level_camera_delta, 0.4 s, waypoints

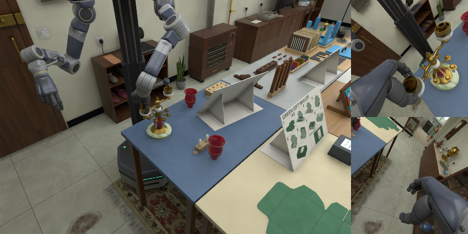R -548 610 857, 1 100 -1, 56 -1 -83, 60, tips 15 9 124, 24 84 125, 6 84 125, -10 40 66, -21 39 59. L -156 675 920, 1 100 0, 44 -1 -90, 48, tips 13 -14 124, 24 -77 126, 7 -78 126, -10 -43 56, -22 -42 51. Base. Camera 917, 0 63 78, 100 0 0

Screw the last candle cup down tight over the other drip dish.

R501500500500500500501t499500500i500500500m500501500r500500500l501500499 L501500500500406501512t501506500i500493500m500493500r500502507l500502507 B500500500
